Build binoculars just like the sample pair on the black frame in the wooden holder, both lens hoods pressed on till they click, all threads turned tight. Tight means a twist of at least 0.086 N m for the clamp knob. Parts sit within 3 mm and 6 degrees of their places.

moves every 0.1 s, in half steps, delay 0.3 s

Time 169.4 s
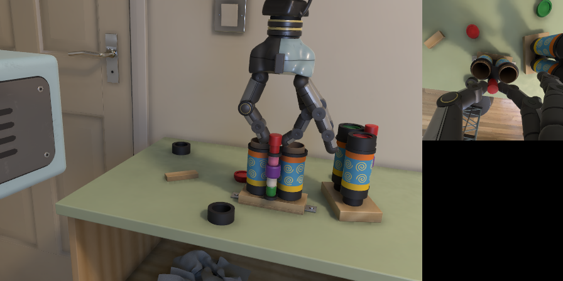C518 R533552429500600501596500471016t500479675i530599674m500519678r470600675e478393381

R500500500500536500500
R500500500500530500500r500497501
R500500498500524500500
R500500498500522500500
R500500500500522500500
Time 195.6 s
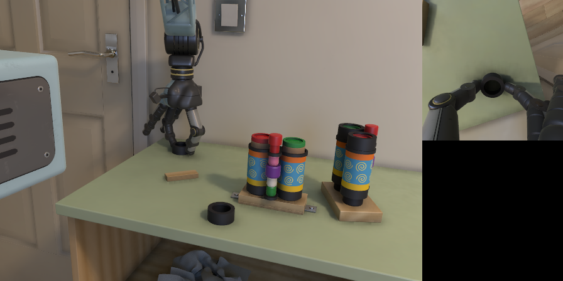C518 R483583509500600501431499572045t500464676i530621660m500533678r470618663e477448415

R538438441500526500500t500505499i500492505e525418457
R544440425500538502500i500492505r500496502
R550446418500546502500i500493504r500496502
R551448414498548502500i500493504m500491498r500495503
R553452414498550500500r500494503
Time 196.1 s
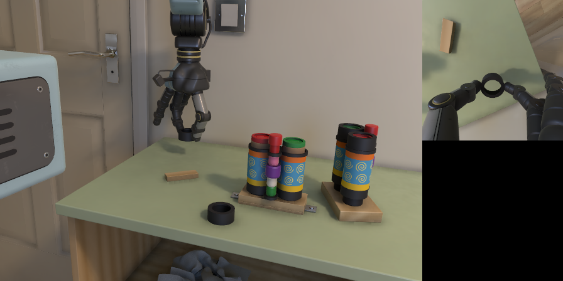C518 R489570500500600501441499581045t500465676i530608669m500533678r470611668e480434409

R553452414498550500500
R555454412498548500500r500495502
R555454412498548502500
R555458412498548502500
R555458412498548500500
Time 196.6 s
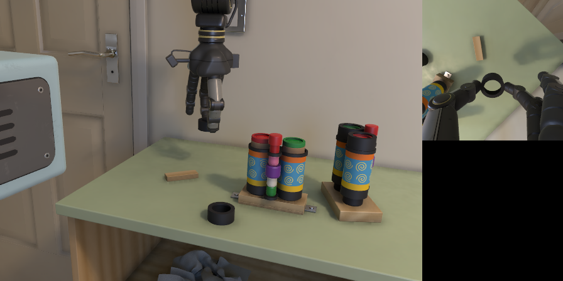C518 R503557478500600502482498598045t500464676i530601674m500533678r470603672e484412395

R553460412498548500500
R553462412498548500500
R553468414498542500500
R550478422498534500500
R538494437498522502500
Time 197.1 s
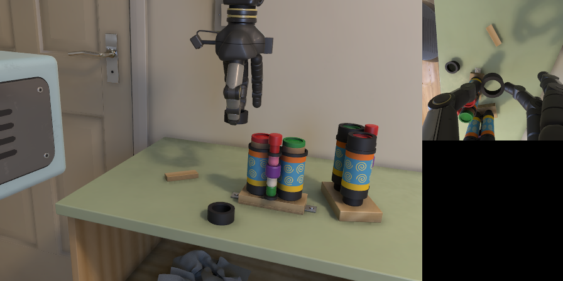C518 R517546455500600502526498597045t500464676i530601674m500533678r470601673e485396381

R527510455498510502500
R515524478
R506528492
R500518498498500498500
hold
